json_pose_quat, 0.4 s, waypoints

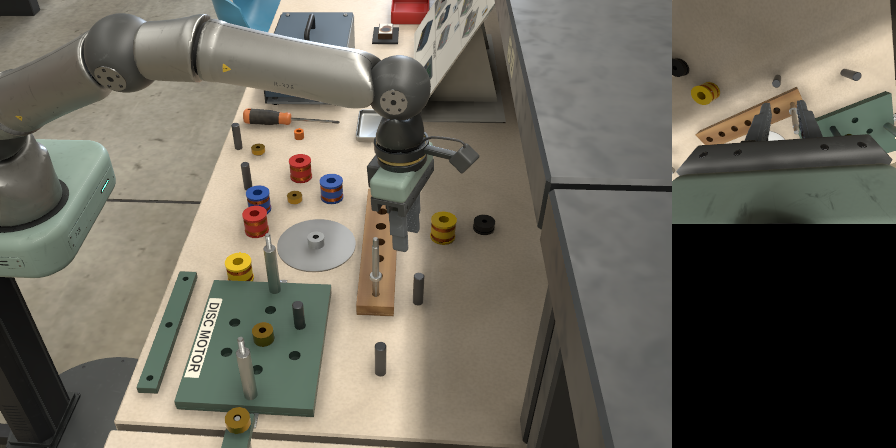R 724 -179 143, 7 -3 -100, -34 -94 0, 34. Camera 726 -932 782, -10 76 -64, 99 10 -4
{"arm": {"position": [0.724, -0.179, 0.143], "rotation": [0.008, 0.984, -0.173, 0.035], "gripper": 0.034}}

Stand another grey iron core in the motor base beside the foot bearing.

{"arm": {"position": [0.744, -0.172, 0.073], "rotation": [0.007, 0.984, -0.173, 0.044]}}
